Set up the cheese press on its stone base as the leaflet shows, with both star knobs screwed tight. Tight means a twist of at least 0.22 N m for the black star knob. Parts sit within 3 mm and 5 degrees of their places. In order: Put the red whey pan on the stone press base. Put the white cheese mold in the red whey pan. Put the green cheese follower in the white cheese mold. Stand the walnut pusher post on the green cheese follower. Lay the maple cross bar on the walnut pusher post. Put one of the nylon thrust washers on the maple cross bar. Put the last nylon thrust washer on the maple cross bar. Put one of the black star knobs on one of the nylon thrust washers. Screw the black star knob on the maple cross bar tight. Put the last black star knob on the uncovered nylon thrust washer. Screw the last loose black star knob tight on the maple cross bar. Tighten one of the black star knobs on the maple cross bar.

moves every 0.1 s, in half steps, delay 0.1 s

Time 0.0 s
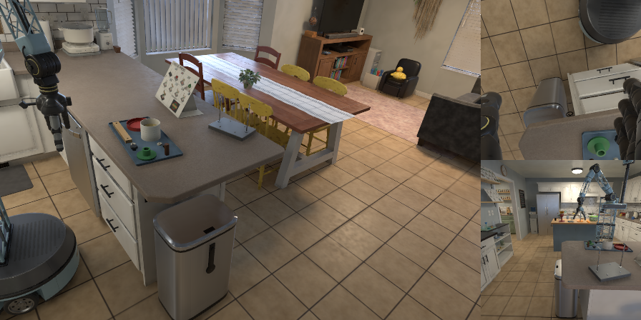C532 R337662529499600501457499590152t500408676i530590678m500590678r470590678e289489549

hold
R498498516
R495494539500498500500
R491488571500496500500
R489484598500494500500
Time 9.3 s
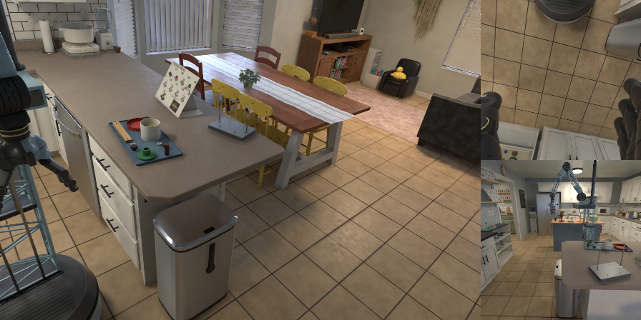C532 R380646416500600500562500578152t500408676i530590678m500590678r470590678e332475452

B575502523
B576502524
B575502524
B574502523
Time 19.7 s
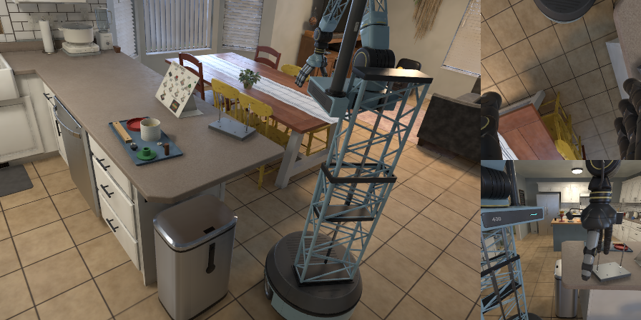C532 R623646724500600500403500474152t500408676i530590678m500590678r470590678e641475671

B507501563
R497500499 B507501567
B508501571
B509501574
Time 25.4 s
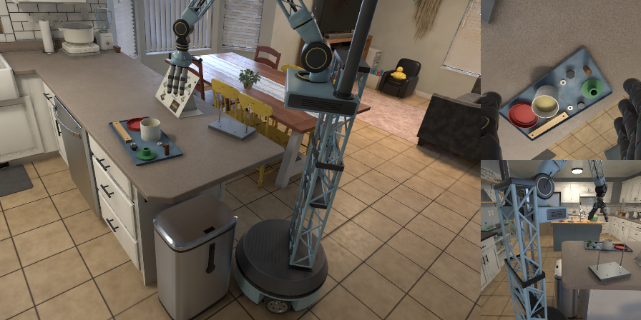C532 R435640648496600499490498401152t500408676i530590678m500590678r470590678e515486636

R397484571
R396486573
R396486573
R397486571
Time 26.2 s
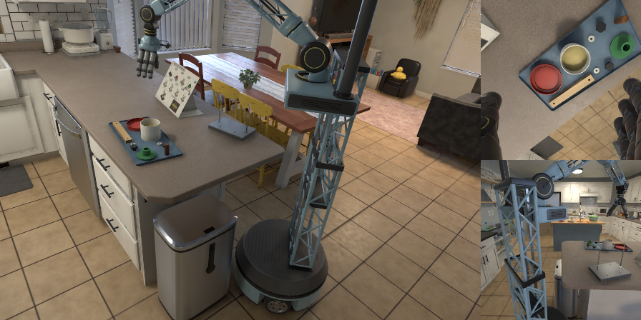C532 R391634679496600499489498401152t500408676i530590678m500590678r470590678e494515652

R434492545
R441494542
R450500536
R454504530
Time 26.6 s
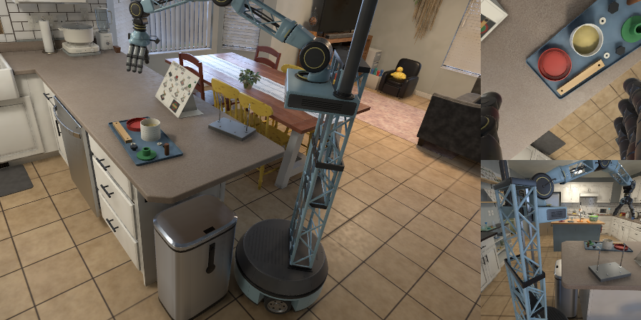C532 R376632689496600499489498401152t500408676i530590678m500590678r470590678e486533657

R462508524
R476514514
R488516507
hold
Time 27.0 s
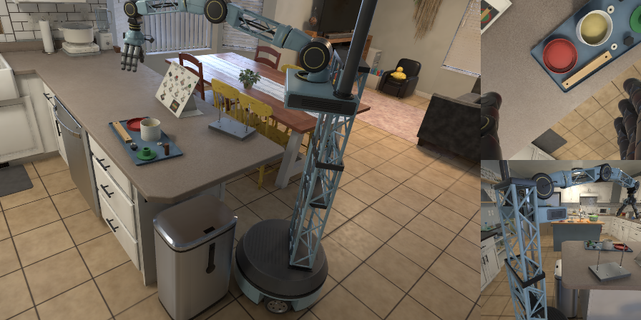C532 R368633695495600499489498401152t500408676i530590678m500590678r470590678e480551659

hold
hold
hold
R500502500
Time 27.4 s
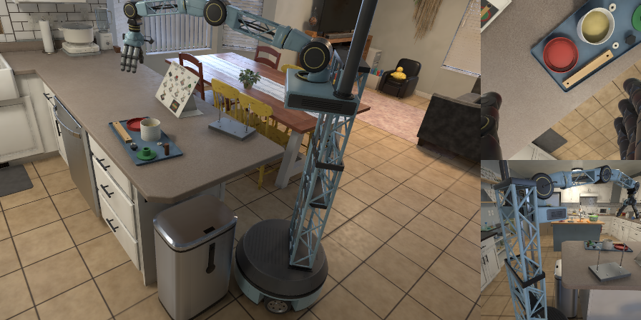C532 R367635695495600499489498401152t500408676i530590678m500590678r470590678e480553659

R500508500e498504496
R500516500e500514496
R499526498e501526497
R500534500e502534499
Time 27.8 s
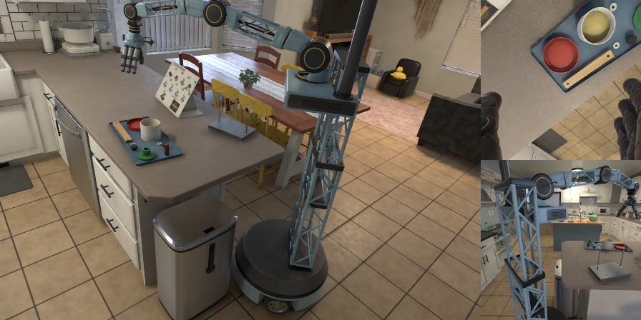C532 R367636695495600499489498401152t500408676i530590678m500590678r470590678e480554659

R500540500e500538500
R500546500e500538500
R500540500e500534500
R500532500e500530500
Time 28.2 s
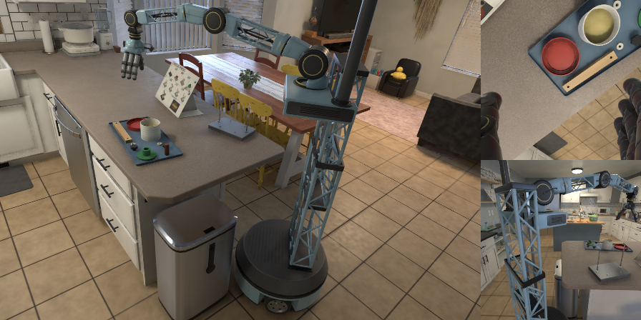C532 R367646695495600499489498401152t500408676i530590678m500590678r470590678e480562659

R501526502e502528499
R501528502e502530499
R500532500e502532499
R500536500e503536501
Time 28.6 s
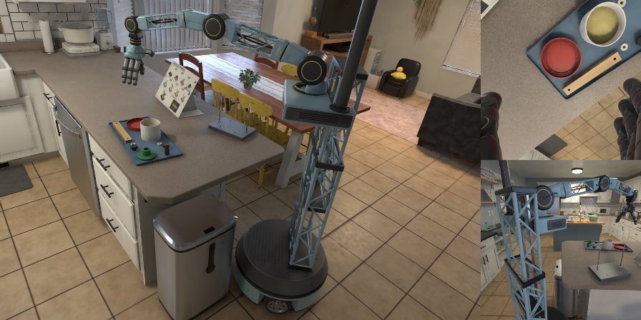C532 R367653695495600499489498401152t500408676i530590678m500590678r470590678e480569659

R500534500e500536500
R500532500e502534499
R499532498e502532499
R500532500e502532499
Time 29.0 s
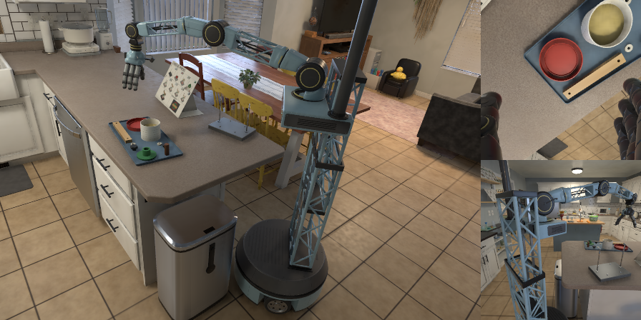C532 R367660695495600499489498401152t500408676i530590678m500590678r470590678e480576659

R500530500e502530499
R500530500e502530499
R502530499e502530499
R500536500e502536499
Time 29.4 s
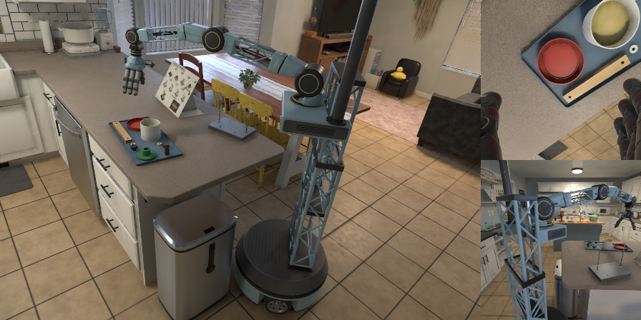C532 R367667695495600499489498401152t500408676i530590678m500590678r470590678e480583659

R500534500e500536500
R500534500e500532500
R500532500e503532501
R500532500e503534501
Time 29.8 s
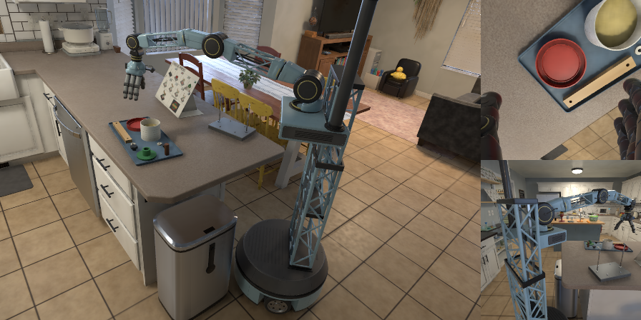C532 R367674695495600499489498401152t500408676i530590678m500590678r470590678e480591659

R501532502e502534499
R500536500e502536499
R500536500e502536499
R500534500e501534497
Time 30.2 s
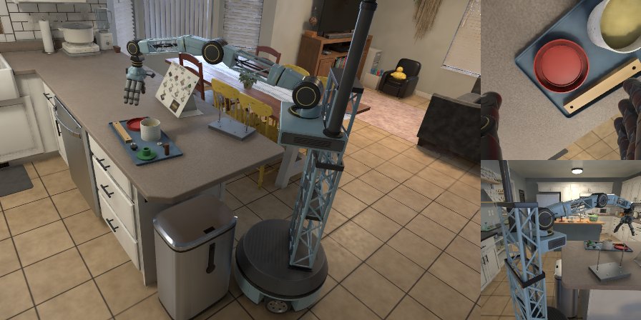C532 R367682695495600499489498401152t500408676i530590678m500590678r470590678e480598659

R500534500e502534499
R502532499e500532500
R500534500e502534499
R500532500e500534500
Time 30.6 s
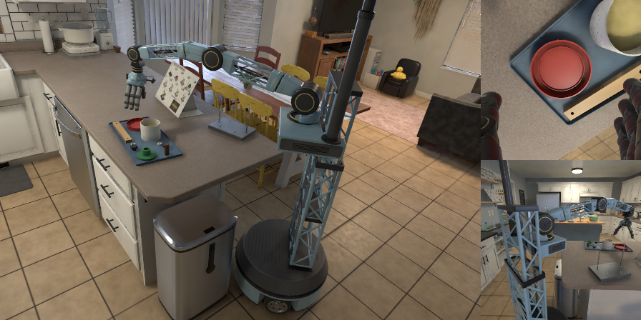C532 R367690695495600499489498401152t500408676i530590678m500590678r470590678e480606659

R500532500e503534501
R500530500e502532499
R500524500e501530497
R500512500e502518499
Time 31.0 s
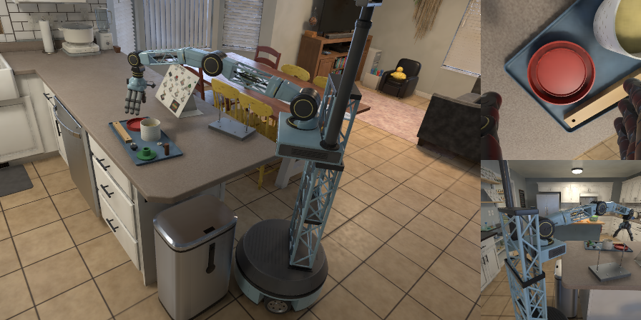C532 R367697695495600499489498401152t500408676i530590678m500590678r470590678e480613659

Re502508499
hold
hold
R499518498
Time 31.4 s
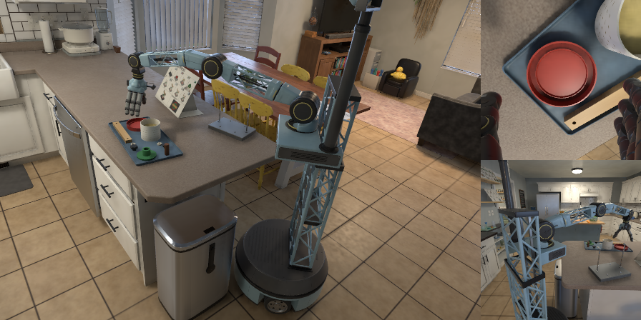C532 R367698695495600499489498401152t500408676i530590678m500590678r470590678e480616659

R499536498
R497552499501500502500
R498560501
R500564500501500502500
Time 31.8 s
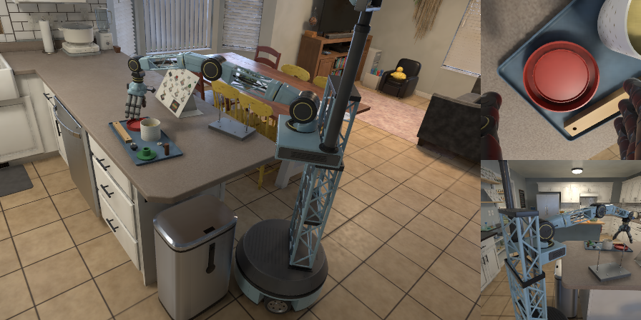C532 R367704695495600499489498401152t500408676i530590678m500590678r470590678e479618659

R499564498501500502500
R499558498
R500552500
R498536501
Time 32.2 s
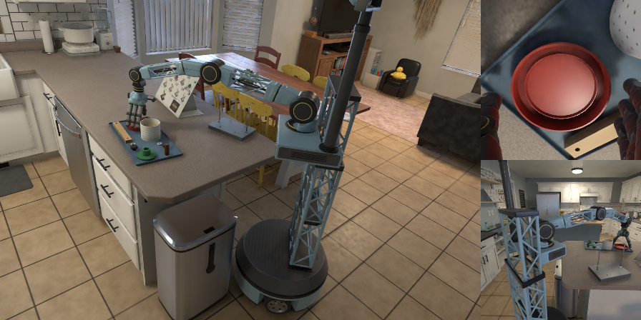C532 R367719695494600500489499401152t500408676i530590678m500590678r470590678e478624659

R500522500
R500508500
hold
hold
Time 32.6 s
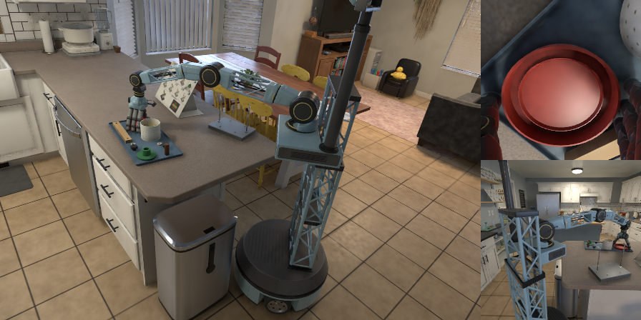C532 R367724695494600500489499401152t500408676i530590678m500590678r470590678e478627659

hold
Rt500501500i500499500m500499500r500499500
Rt500505500i500495500m500495500r500495500
Rt500508500i500492500m500492500r500492500
Rt500510500i500490500m500490500r500490500
Rt500510499i500490499m500490499r500490499
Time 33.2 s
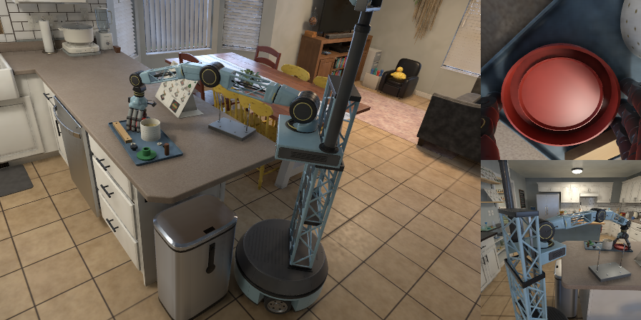C532 R367724695493600500489499401147t500414676i530583679m500584678r470583679e478627659

Rt500497499i500490499m500502500r500490499
Rt500505503i500500501m500496502r500501501
Rt500516505i500498502m500492503r500500502
R500498500t500525506i500495503m500487503r500496502
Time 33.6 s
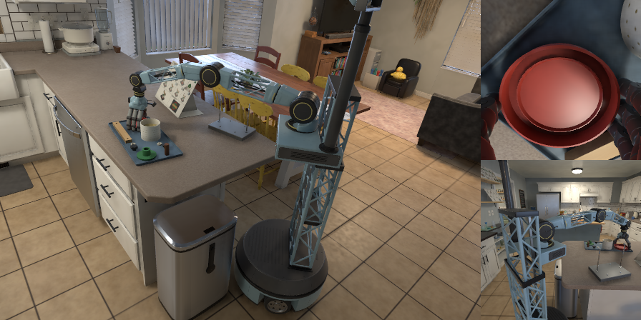C532 R367725695493600500489499401146t500413676i530579678m500583678r470578678e478627659

R500492500t500521505i500492502r500492502
R500482500t500521504i500488502m500483503r500489502
R500460500
R502438499
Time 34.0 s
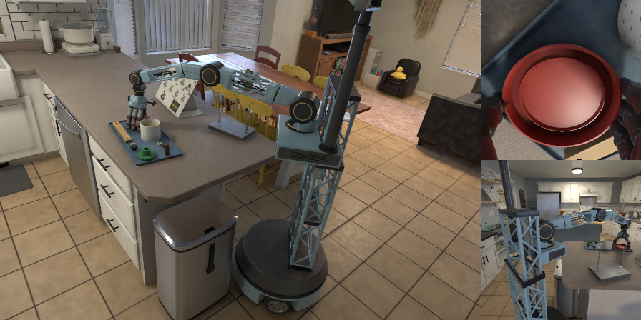C532 R367723695493600500489499401143t500417677i530579678m500584678r470578679e478626659

R504410500
R511392500
R525400503500500500500
R540420503
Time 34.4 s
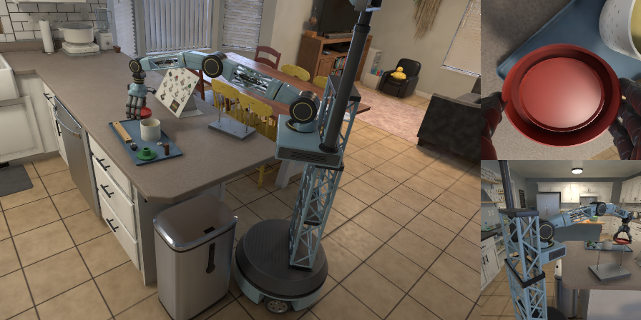C532 R368702695493600500489499401143t500416677i530579678m500583677r470577679e480614659

R549432503
R559442506
R570452508500502500500
R582460509499504498500
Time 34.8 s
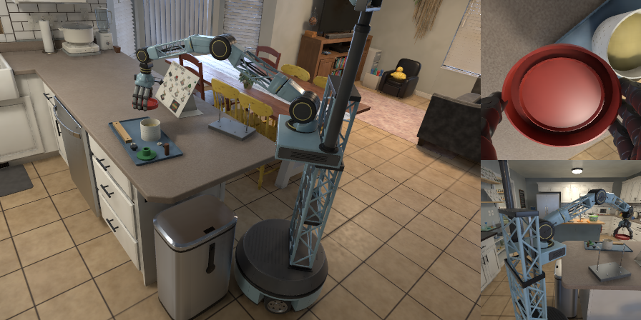C532 R380688696492600500489499401143t500416677i530579678m500583677r470577679e489591659

R593462509
R599464509499502498500
R609460511499504498500
R616458513499504498500
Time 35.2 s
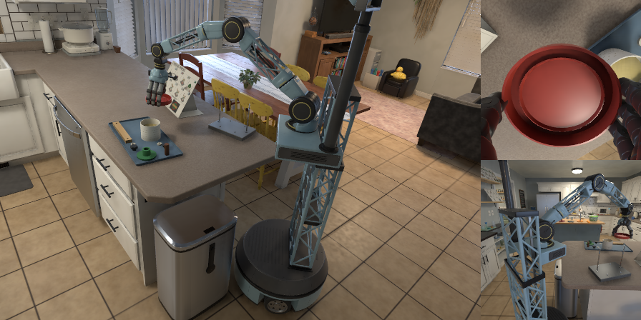C532 R400681698492600500487499401143t500416677i530579678m500583677r470577679e503569658

R620458513499504498500
R619460511e582424483
R619460511499504498500
R619460511
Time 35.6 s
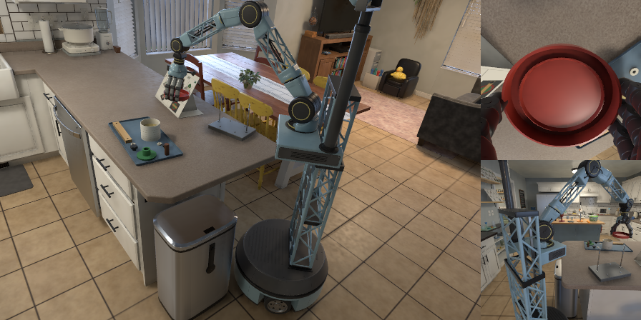C532 R426672700492600501484499401143t500416677i530578678m500583677r470577679e522550656

R621458515498504496500
R619458516498504496500
R618460514
R620460513499504498500
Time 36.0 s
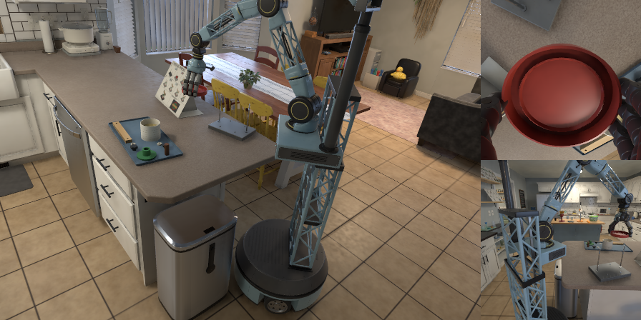C532 R453663703492600501481499402143t500416677i530578678m500583677r470577679e541536652

R621462515
R621466515499504498500
R623478514498504496500
R625490513498504496500
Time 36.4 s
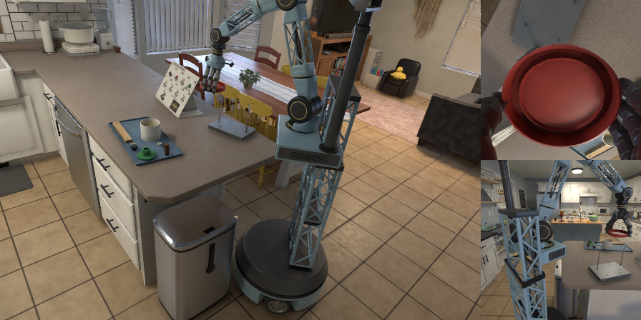C532 R479656706492600501479499402143t500416677i530578678m500583677r470577679e561527645

R618516514
R610546515499502498500
R585578512
R558602509
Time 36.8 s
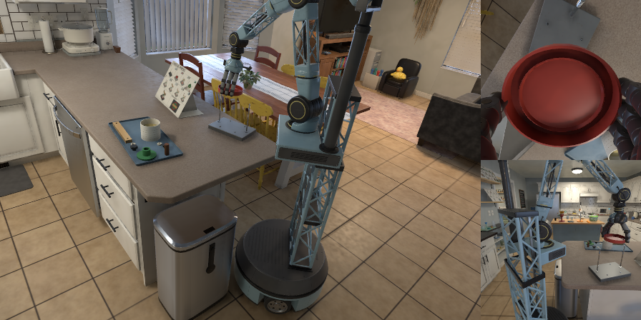C532 R504662708492600501477499403143t500416677i530578678m500583677r470577679e573523641

R533618506
R512622504
R503624501
R500622500
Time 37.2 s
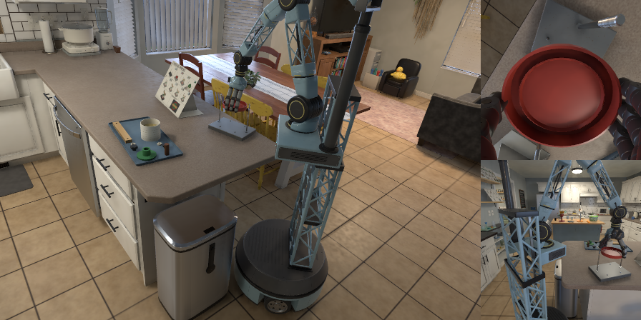C532 R511688709493600500477498403143t500416677i530578678m500583677r470577679e565527652

R498606501t500521504m500483504r500491502
R498586501
R499556498
R499532498
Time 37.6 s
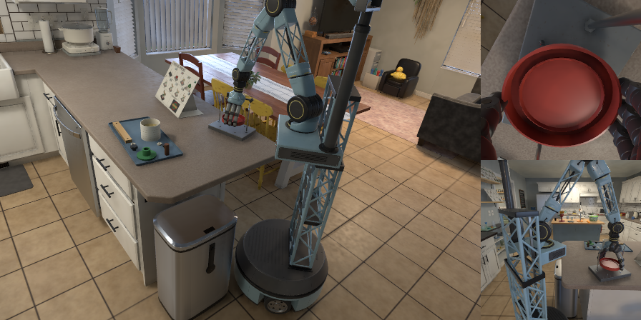C532 R511710709493600500477498403143t500416677i530578678m500583678r470577679e552537667

R500512500
hold
hold
hold
R497504499502508499500
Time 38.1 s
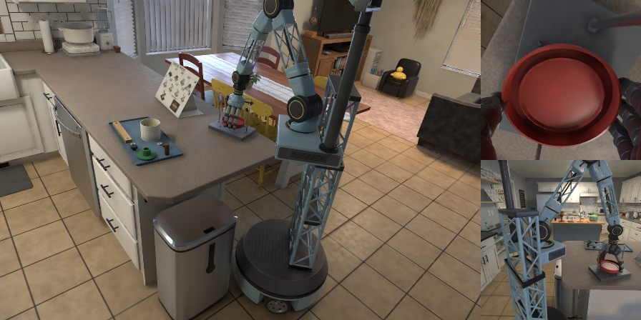C532 R511712709493600500477499403143t500416677i530578678m500583678r470577679e550540671

R497510497502514499500
R497520497502512499500
R498526501502508499500
R498522501
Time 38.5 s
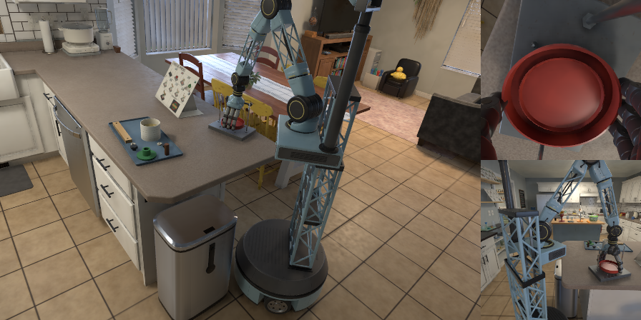C532 R510715709493600502470500405143t500416677i530578678m500583678r470577679e547541670

R500516500
hold
hold
hold
